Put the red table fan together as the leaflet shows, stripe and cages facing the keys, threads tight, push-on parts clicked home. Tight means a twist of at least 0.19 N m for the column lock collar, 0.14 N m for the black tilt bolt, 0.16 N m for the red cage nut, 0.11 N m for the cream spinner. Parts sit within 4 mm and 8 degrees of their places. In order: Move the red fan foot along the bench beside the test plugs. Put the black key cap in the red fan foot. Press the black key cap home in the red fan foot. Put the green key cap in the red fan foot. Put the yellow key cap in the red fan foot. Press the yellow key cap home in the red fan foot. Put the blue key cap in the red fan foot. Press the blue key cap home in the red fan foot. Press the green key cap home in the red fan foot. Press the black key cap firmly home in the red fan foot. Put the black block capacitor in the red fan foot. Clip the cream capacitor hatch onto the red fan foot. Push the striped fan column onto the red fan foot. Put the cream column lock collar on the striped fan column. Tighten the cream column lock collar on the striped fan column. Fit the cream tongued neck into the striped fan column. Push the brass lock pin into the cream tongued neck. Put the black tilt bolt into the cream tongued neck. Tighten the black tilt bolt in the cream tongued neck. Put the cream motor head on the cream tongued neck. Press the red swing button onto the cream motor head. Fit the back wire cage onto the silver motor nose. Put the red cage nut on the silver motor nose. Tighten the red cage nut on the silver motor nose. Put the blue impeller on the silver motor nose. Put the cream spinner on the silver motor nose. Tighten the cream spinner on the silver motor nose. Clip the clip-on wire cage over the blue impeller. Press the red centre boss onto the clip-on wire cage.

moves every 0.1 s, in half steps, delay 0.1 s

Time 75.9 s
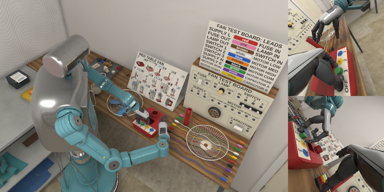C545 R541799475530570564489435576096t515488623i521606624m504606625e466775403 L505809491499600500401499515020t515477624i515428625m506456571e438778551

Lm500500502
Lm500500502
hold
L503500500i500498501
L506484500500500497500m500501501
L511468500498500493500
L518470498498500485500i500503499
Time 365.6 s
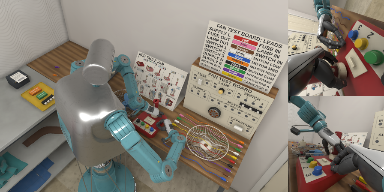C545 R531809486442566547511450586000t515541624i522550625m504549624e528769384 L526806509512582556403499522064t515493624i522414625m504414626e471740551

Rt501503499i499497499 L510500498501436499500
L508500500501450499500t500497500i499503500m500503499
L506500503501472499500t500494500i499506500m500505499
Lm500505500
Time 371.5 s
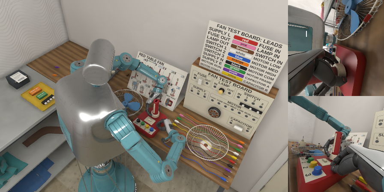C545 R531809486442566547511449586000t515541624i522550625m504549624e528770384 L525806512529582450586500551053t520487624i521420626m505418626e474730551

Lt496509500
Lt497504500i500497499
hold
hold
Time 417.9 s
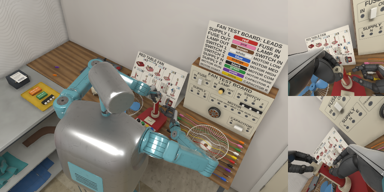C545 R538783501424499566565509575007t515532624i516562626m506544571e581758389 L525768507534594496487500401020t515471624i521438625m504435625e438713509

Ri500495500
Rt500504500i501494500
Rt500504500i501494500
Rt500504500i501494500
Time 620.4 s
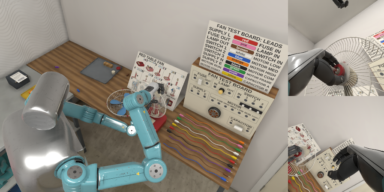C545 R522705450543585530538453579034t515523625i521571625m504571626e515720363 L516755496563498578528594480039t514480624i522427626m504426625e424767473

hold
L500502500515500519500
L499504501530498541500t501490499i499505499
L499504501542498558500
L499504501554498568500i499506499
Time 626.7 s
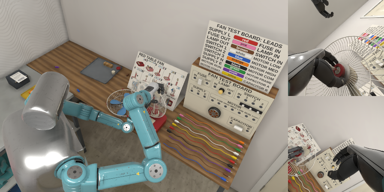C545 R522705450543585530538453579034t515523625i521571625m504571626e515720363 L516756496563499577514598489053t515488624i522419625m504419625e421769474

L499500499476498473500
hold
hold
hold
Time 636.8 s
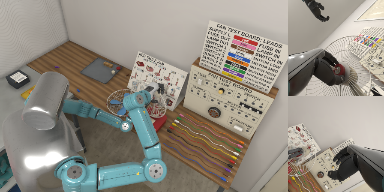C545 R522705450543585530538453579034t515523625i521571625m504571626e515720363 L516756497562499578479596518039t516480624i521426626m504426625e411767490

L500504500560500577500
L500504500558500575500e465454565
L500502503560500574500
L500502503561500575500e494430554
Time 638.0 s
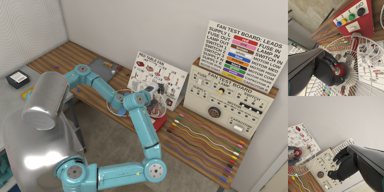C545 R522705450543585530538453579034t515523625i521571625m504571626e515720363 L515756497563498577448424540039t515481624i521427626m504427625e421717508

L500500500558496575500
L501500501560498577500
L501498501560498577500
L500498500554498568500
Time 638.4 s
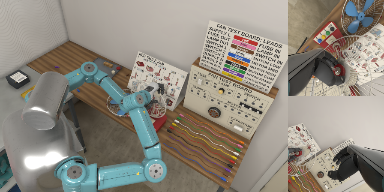C545 R522705449543585530538453579034t515523625i521571625m504571626e515720363 L515756497563499578500400499039t515482624i521428626m504428625e435708493

L500498500545498555500
L500498500530498536500
L500500500513498515500
L500500500504500504500
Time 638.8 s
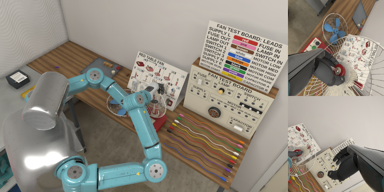C545 R522705450543585530538453579034t515523625i521571625m504571626e515720363 L515756497562499578534410472039t516482624i521427626m504427625e441709483

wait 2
Lt500493499i500504499m500501500
Lt500501500i500501500m500501500
Li500499500m500499500
Lt500502500i500498500m500498500
Lt500502500i500498500m500497500
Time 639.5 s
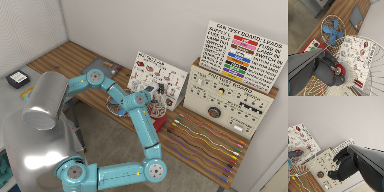C545 R522705450543585530538453579034t515523625i521571625m504571626e515720363 L515756497563499578535411471043t515484624i521425626m504426625e441709483

Lt500503500i500497500m500497500
Lt500505500i500493500m500494500
Lt500503500i500494500
hold
hold
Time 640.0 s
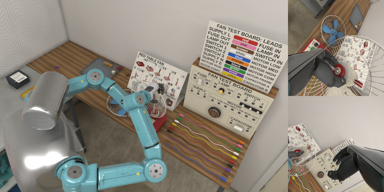C545 R522705450543585530538453579034t515523625i521571625m504571626e515720363 L515756497563499578535411471053t515488624i521419626m504420625e441709483

L500500500491500489500
L500502500476500473500
L499502501461500454500
L499502501449502437500
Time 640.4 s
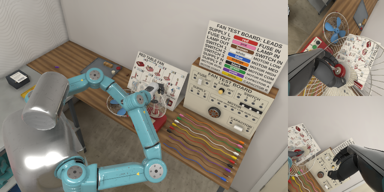C545 R522705449543585530538453579034t515523625i521571625m504571626e515720363 L515756497562499578522404482054t515488624i521418626m504419625e437709490

L501502501443502429500
L500502500440500426500
L500502500439502425500
L500502500440502423500
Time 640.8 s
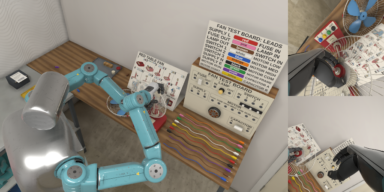C545 R522705450543585530538453579034t515523625i521571625m504571626e515720363 L515756497562500578470408523054t515488624i521418626m504419625e424715506

L501502499442502425500
L501502499440502426500
L501502499442502425500
L501502499442502425500e446602499
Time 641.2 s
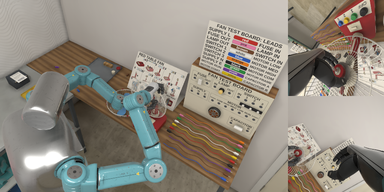C545 R522705450543585530538453579034t515523625i521571625m504571626e515720363 L516756497562500578430456556054t515488624i521418626m504419625e411734513

L501502499442502425500
L500502500442502425500e463606466
L500504500442500425500
L501502499442500425500e495586444
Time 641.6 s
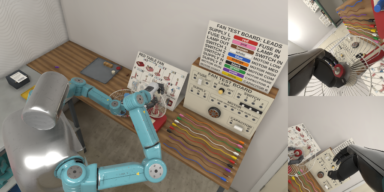C545 R522705450543585530538453579034t515523625i521571625m504571626e515720363 L516756497562501578424525560054t515488624i521418626m504419625e403756506

L501504496442500425500
L501502496443500423500e528550434
L501500499441500422500
L503498497440500423500
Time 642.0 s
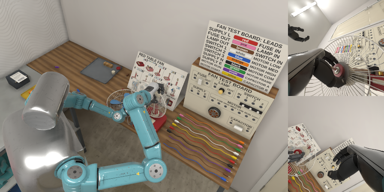C545 R522705450543585530538453579034t515523625i521571625m504571626e515720363 L516756497563500578456582536054t515488624i521418626m504419625e408767493

L501500496440500426500
L500498497442500425500
L499500499446500432500
L499500499454500444500e550488440
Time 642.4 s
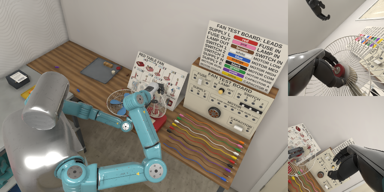C545 R522705450543585530538453579034t515523625i521571625m504571626e515720363 L516756497563499578509599494054t515488624i521418626m504419625e420770475

L500500500467500462500
hold
hold
L500500500500500500500
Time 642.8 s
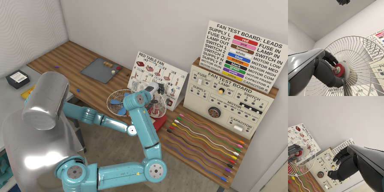C545 R522705450543585530538453579034t515523625i521571625m504571626e515720363 L516756497563499578531592476054t515488624i521418626m504419625e424768471

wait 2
Lt500494500i500505500m500505500
hold
Lt500494500i500505500m500505500
Lt500496500i500506500m500505500
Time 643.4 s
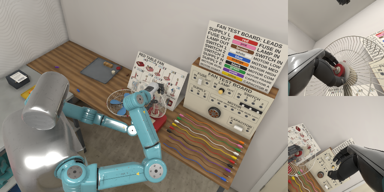C545 R522705450543585530538453579034t515523625i521571625m504571626e515720363 L516756497563499578531592476045t515483624i521423626m504423625e424768471

Lt500496500i500506500m501500500
Lt500496500i500501500m500499500
Lt500498499i500503499m500502499
Lt500494499i499506499m500504499
Lt500490498i499510498m500506499
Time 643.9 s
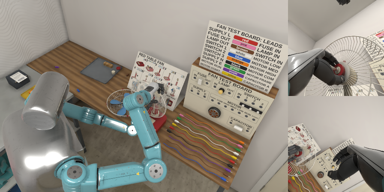C545 R522705450543585530538453579034t515523625i521571625m504571626e515720363 L516756497563499578531592476040t515480624i521426626m504425625e424768471

hold
L500502500507500510500t501489498
L500502500521498527500
L500502500537498548500t500489498e466504558
L500502500551500563500
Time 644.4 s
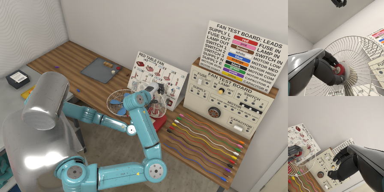C545 R522705450543585530538453579034t515523625i521571625m504571626e515720363 L516756497562500578518597486039t516480624i521426625m504425625e420769477

L500504500558500573500
L500504500561500575500
L500504500561500575500
L499504501560500574500e455464573
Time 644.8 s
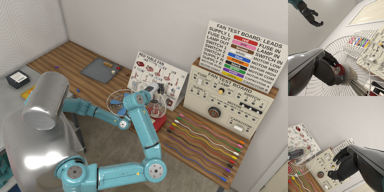C545 R522705450543585530538453579034t515523625i521571625m504571626e515720363 L516756497562499578466590528038t516479624i521426625m504425625e408766494

L499502501560500574500
L499502501560500577500e477444560
L499502501561500575500
L499500501560500574500e512414552
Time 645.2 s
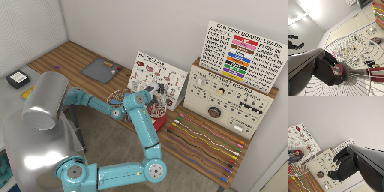C545 R522705450543585530538453579034t515523625i521571625m504571626e515720363 L516756497562499578428539558039t515480624i521426625m504425625e403755507

L500500500558500575500
L501500501560498577500
L499500501560498577500e550390508
L499500501560498577500
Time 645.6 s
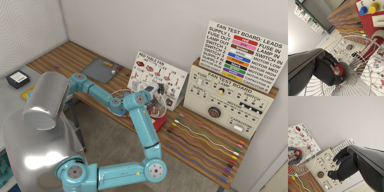C545 R522705450543585530538453579034t515523625i521571625m504571626e515720363 L516756497563498578426469559039t515480624i521427625m504426625e411733513

L501500501558498575500
L500500500558498575500
L500500500560498577500
L501498501560496577500
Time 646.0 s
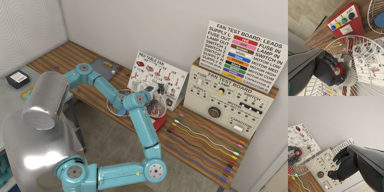C545 R522705450543585530538453579034t515523625i521571625m504571626e515720363 L515756497563498577459414531039t515481624i521427625m504426625e424715506

L500498500558496575500
L501500499558496575500
L501500499554498568500e559486418
L501500499546498556500
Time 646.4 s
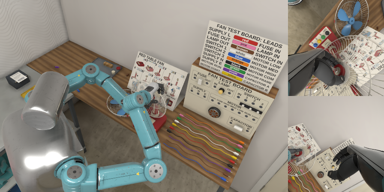C545 R522705450543585530538453579034t515523625i521571625m504571626e515720363 L515756498563499578513402489039t516481624i521428625m504427625e437708490

L501500499531498537500
L501500499513498518500
Lt498488498i500507499
hold
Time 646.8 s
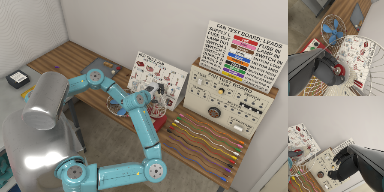C545 R522705450543585530538453579034t515523625i521571625m504571626e515720363 L515756498562499578535411471039t516481624i521428625m504427625e441709483

hold
Lt499494499i500503499m500501499
Lt501500500i499500500m500501500
Lt500501500i500499500m500499500
Lt500501500i500498500m500498500
Lt500502500i500498500m500497500
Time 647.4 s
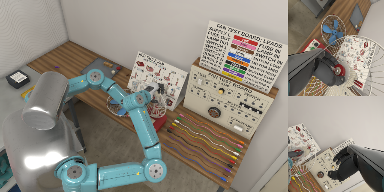C545 R522705450543585530538453579034t515523625i521571625m504571626e515720363 L515756497562499578535411471042t516483624i521426625m504425625e441709483

Lt500503500i500497500m500497500
Lt500506500i500494500m500495500
Lt500504500
hold
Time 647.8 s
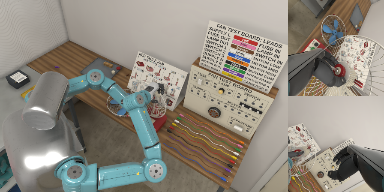C545 R522705450543585530538453579034t515523625i521571625m504571626e515720363 L515756497562499578535411471052t516488624i521420625m504420625e441709483

Lt499500500
L500500500493500490500
L500500500479500473500
L499502501464502453500
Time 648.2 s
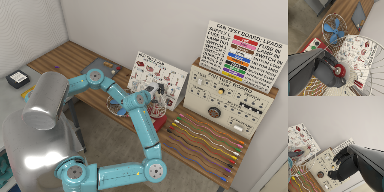C545 R522705449543585530538453579034t515523625i521571625m504571626e515720363 L516756497562499578527406478053t515488624i521419625m504419625e440709486

L500502503451502438500
L499502501442502430500
L500502500442502427500
L500502500442502427500
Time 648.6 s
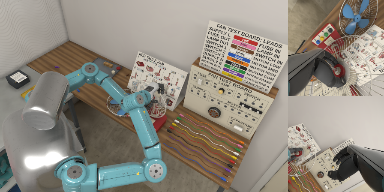C545 R522705450543585530538453579034t515523625i521571625m504571626e515720363 L515756497562499578477404517053t515488624i521419625m504419625e428713502

L500502500442502427500
L500502500442502427500
L501502499442502427500
L501502499443502426500
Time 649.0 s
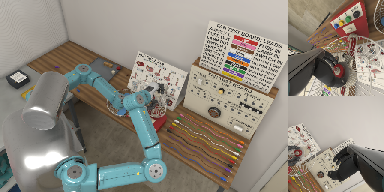C545 R522705450543585530538453579034t515523625i521571625m504571626e515720363 L516756497562500578435445552053t515488624i521419625m504419625e414727512

L501502499443502426500
L501504499443502426500e451608485
L500504500443500426500
L501504499443500426500e474602454
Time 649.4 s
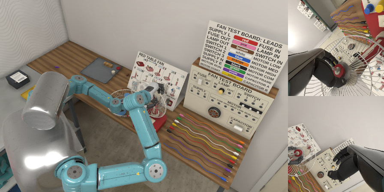C545 R522705450543585530538453579034t515523625i521571625m504571626e515720363 L516756497562500578422512562053t515488624i521419625m504419625e404750509

L501504499443500426500
L501502499443502426500e504570439
L500502497443502426500
L501500496442500425500e537538433
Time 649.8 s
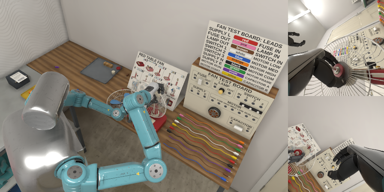C545 R522705450543585530538453579034t515523625i521571625m504571626e515720363 L516756497563500578446573543053t515488624i521419625m504419625e404765497

L503502497442500425500
L503500497442500425500
L500498497442500427500
L500498497446500434500
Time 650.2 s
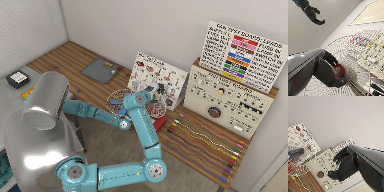C545 R522705450543585530538453579034t515523625i521571625m504571626e515720363 L516756497563499578496600504053t515488624i521419625m504419625e415770481

L500500497455500445500
L500500500470500462500
L500500500
L500500500497498497500
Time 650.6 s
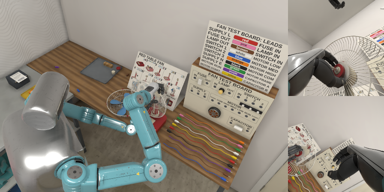C545 R522705450543585530538453579034t515523625i521571625m504571626e515720363 L516756497563498577525595482053t515488624i521419625m504419625e422769472

hold
hold
Lt500495500i500505500m500505500
hold
Lt500495500i500505500m500505500
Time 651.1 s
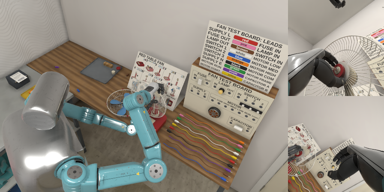C545 R522705450543585530538453579034t515523625i521571625m504571626e515720363 L516756497563499578525595482048t515485624i521422625m504422625e423769471

Lt500496500i500505500m500505500
Lt500496500i500505500m500505500
Lt501500500i500499500m501500500
L500502500t501495499i500503499m501501499
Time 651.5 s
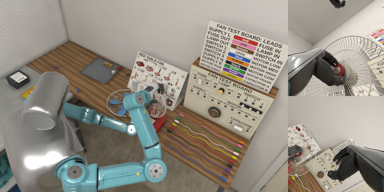C545 R522705450543585530538453579034t515523625i521571625m504571626e515720363 L516756497563499578525595482041t515481624i521425625m504425625e423769471

Lt501490498i500506499m500503499
Lt501486498i500510499m500505499
hold
L500500500507500510500t501487498i499511498m500507499
L500502500521500527500
L500502500536500547500
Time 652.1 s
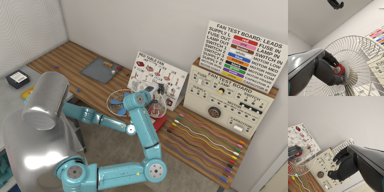C545 R522705450543585530538453579034t515523625i521571625m504571626e515720363 L516756497563499578516598488039t516480624i521426625m504426625e420770474

L501502501549500562500t500486497e451500574
L501504501557500571500
L500504500558500573500
L499504501558500573500
